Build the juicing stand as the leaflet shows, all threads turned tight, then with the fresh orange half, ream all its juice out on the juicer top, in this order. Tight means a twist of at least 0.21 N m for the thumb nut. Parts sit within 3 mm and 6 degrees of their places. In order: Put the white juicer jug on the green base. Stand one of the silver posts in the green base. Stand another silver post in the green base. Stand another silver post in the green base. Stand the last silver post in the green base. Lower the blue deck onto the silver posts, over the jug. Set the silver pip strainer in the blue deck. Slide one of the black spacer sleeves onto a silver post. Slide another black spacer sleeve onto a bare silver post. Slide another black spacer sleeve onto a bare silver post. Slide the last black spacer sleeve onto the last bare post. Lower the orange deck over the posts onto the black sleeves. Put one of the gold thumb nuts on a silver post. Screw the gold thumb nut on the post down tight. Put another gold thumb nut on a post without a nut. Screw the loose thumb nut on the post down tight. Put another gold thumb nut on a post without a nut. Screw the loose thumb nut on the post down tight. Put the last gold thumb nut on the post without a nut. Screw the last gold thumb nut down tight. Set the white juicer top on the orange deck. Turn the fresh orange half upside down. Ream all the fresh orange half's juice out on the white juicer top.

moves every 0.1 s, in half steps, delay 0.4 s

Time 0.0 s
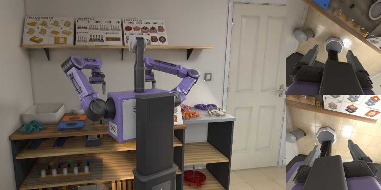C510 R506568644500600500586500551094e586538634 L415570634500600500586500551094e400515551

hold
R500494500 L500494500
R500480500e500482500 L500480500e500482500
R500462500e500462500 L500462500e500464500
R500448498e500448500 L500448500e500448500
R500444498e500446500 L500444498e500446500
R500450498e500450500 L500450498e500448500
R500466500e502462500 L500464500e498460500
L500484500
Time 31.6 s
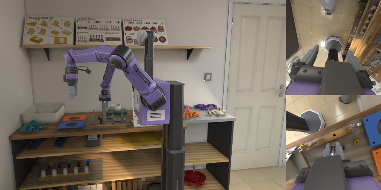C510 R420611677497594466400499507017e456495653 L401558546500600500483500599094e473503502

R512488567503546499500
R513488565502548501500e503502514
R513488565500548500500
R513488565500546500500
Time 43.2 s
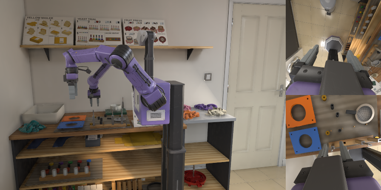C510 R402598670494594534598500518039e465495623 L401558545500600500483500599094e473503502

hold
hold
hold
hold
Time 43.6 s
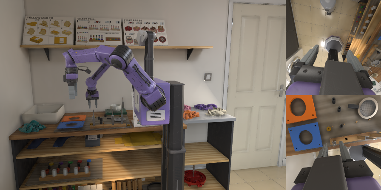C510 R400600664494594534598500518039e464495624 L401558545500600500483500599094e473503502

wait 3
R500520500e486502509
R500544500e471506514
R499570502e454518512
R499582502
R500578500
R500566500499502502500
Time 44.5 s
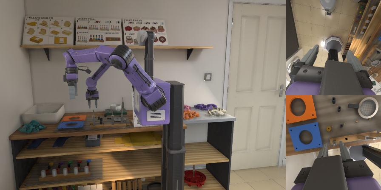C510 R400601664494594533598500518039e464495625 L401558545500600500483500599094e473503502

R501554498
R502544501
R502528501
R500514500
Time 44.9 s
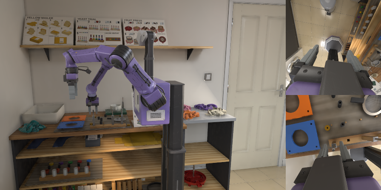C510 R400614664494594533598500518039e455500626 L401558545500600500483500599094e473503502

hold
hold
hold
R500498500500500500460
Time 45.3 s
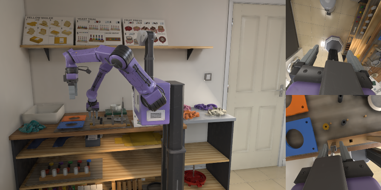C510 R400623664494594533599500517039e449504625 L401558545500600500483500599094e473503502

hold
hold
hold
R500496500
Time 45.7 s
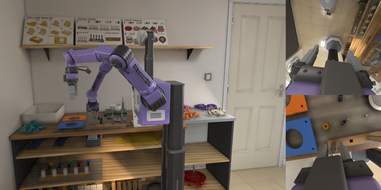C510 R400623664494594533599500517035e449504625 L401558545500600500483500599094e473503502

R500478500
R503456503
R513440522
R523438546
R536452577
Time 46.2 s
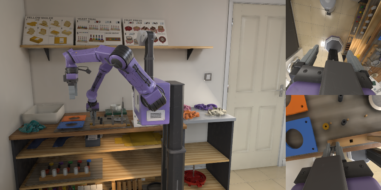C510 R400623664494594533599500517017e449504625 L401558545500600500483500599094e473503502

R545466598
R550478611
R550482613
R552484611503498499500
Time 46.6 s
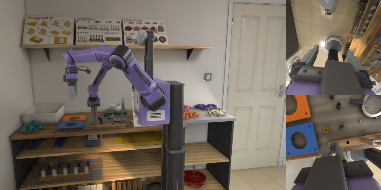C510 R401614668494594533599501517017e455499628 L401558545500600500483500599094e473503502

R552484611
R552482611e522486574
R551482613
R553484614
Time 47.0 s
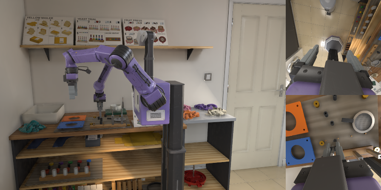C510 R410609688494594533599501517017e459494638 L401558546500600500483500599094e473503502

R553484614
R551482613
R551482613e526504564
R551482613e517508554
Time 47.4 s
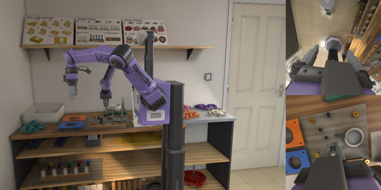C510 R419606708494594533598500518017e463491651 L401558545500600500483500599094e473503502

R551482613e508512549
R551482613e503514546
R551482615e500516548
R553484616e497522551
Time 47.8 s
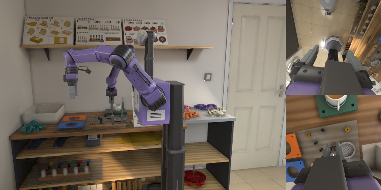C510 R427604726494594533598500518017e468491664 L401558545500600500483500599094e473503502

R553486614e494526552
R551488613e492530553
R551490613e488536556
R550494611e485542559
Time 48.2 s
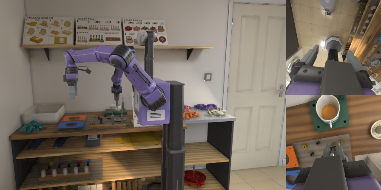C510 R438602748494594533598500518017e470493674 L401558545500600500483500599094e473503502

R548498606e483546558
R539502587e484542550
R529504563e485536537
R516502535e490522520
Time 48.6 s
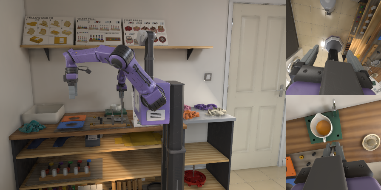C510 R446600766494594533598500518017e469498683 L401558546500600500483500599094e473503502

R507498514e494510509
Re499502502
hold
hold
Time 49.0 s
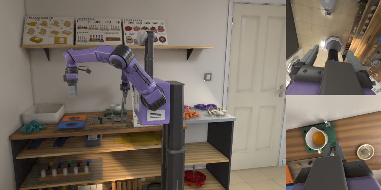C510 R453601782494594533598500518017e467506693 L401558546500600500483500599094e473503502

B501500500
B508500500
B521500500
B536500500
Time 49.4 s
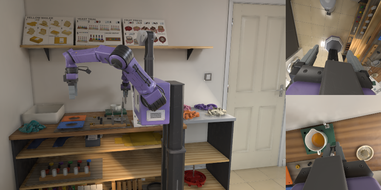C510 R454601784494594534598500518017e466507694 L401558545500600500483500599094e473503502

B549500501
B557500501
B559500501
B557500500
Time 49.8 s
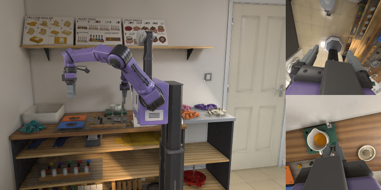C510 R451601784493594533598501518017e462507693 L399557545499600500483500599094e469503501

B551500500
B541500500
B527500501
B512500501
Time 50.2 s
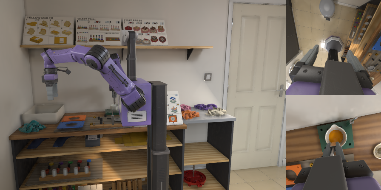C510 R427601779494594534598500518017e440507689 L375558541500600500483500598094e447503497

hold
hold
hold
hold
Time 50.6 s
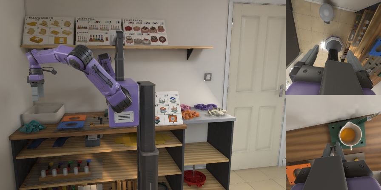C510 R408601776494594534598499518017e422507686 L356558537501600500483500598094e430503494

hold
hold
hold
hold
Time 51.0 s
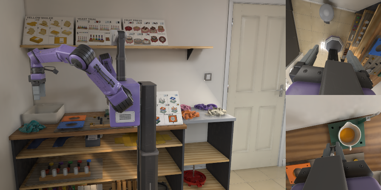C510 R410601776493594533598500518017e422507686 L358557538500600500483500598094e430503494

hold
hold
hold
R496494520e492514510
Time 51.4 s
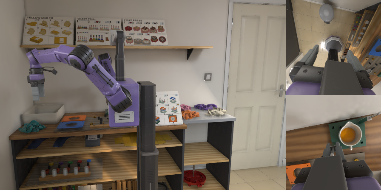C510 R409601776494594534598500518017e422507686 L357558537500600500482500598094e430503494

R493490543e482532523
R489494575e474560543
R484508593e480578559
R484538588
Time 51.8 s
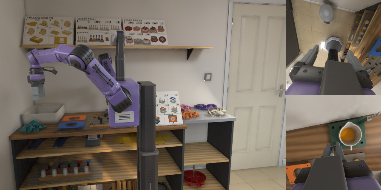C510 R409601776494594534598500518017e422507686 L357558537500600500483500598094e430503494

R487564570
R494570541
R498556516
R499532502
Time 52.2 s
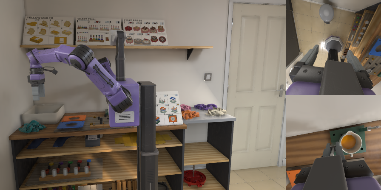C510 R407601789494594533598500518017e418516692 L358558537500600500482500598094e430503494

hold
hold
hold
hold
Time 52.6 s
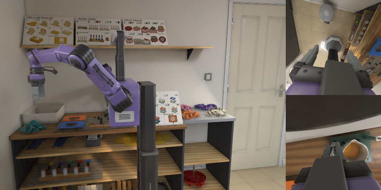C510 R405613797494594533598500518017e419529701 L358558538500600500483500598094e430503494

hold
hold
hold
hold
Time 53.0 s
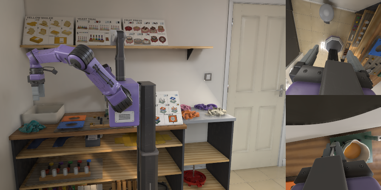C510 R405614796494594534598500518017e419530701 L357558537500600500483500598094e430503494

hold
R502514501
R504528502
R504538500
R502536501
R503534499
R501528498
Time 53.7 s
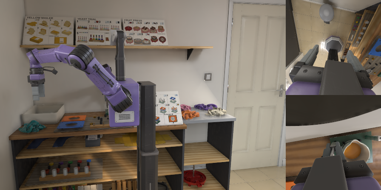C510 R405614796494594534598500518017e419530701 L358558537500600500483500598094e430503494

R501516498
hold
hold
hold
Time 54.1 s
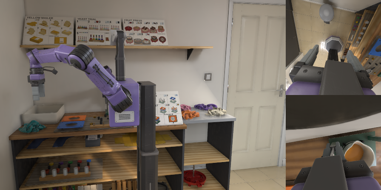C510 R406621797494594534598500518017e419533703 L358558537500600500483500598094e430503494

R501502498500500500517
hold
hold
hold
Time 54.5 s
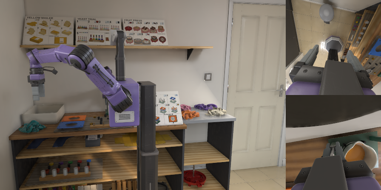C510 R406623797494594534598500518017e419535703 L358558537500600500483500598094e430503494

R500496500
R500476500
R500450500
R498416499
R500396494
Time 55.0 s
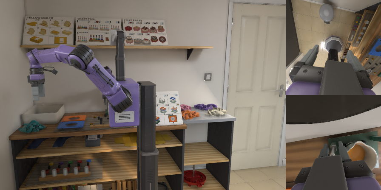C510 R406624797494594534598500518034e419535703 L358558537500600500482500598094e430503494

R495396470498502499500
R487414441494502498500
R477446408492500499500
R471476387490500498500
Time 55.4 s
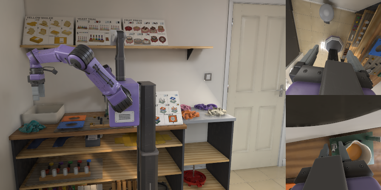C510 R406614797494594534598500518034e419531702 L357558537500600500483500598094e430503494

R468496372490500498500
R469502369490500498500
R470504367488500497500
R470504367488500497505
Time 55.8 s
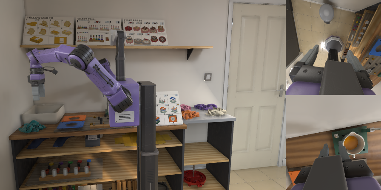C510 R403600786494595532598500518034e417518693 L358558537500600500482500598094e430503494

R468504366488500497500e476464410
R468504366488500497500
R467504368488500497500
R467504368488500497500
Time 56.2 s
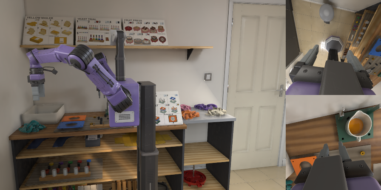C510 R398600766495596528598500518034e413507678 L357558537500600500483500598094e430503494

R467502368488500497500
R470502367488500497500
R470504367488500497500
R470504367488500497500
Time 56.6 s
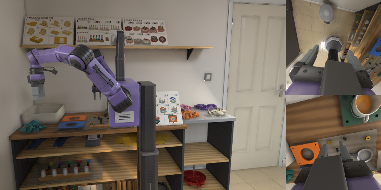C510 R392600740496598521598500517039e409500662 L357558537500600500483500598094e430503494

R467504368488502497500
R467504368490502498500e514496413
R470504367488500497500e518500414
R470502367488500497500e522502418
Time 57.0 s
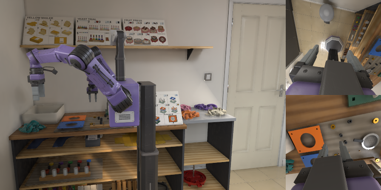C510 R386601717497599515599500517039e409497647 L358558537500600500482500598094e430503494

R470502367488500497500e526502424
R469502369487500499500e530504430
R470504373489500500500e536498448
R473504381490500498500e542488476
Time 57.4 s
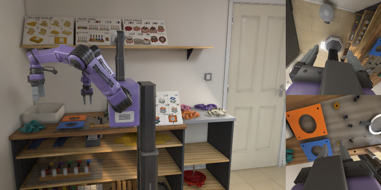C510 R381601694499600510599500517039e412496631 L358558537500600500483500598094e430503494

R477502402490500498500e539482501
R484500429e529482514
R491500459e517488516
R495500481
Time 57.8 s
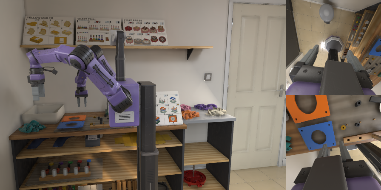C510 R375601671499600504599500516039e417496618 L358558537500600500483500598094e430503494

hold
hold
hold
hold
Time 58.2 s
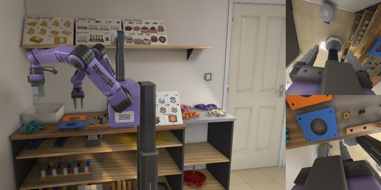C510 R373601660500600501599500516039e423494618 L358558537500600500483500598094e430503494

Re504494517
Re508486533
Re509486536
hold
hold
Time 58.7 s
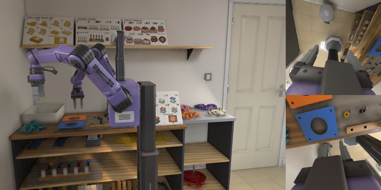C510 R372601659500600500599500516039e423493618 L358558537500600500483500598094e430503494

hold
hold
B497500500
B489500500
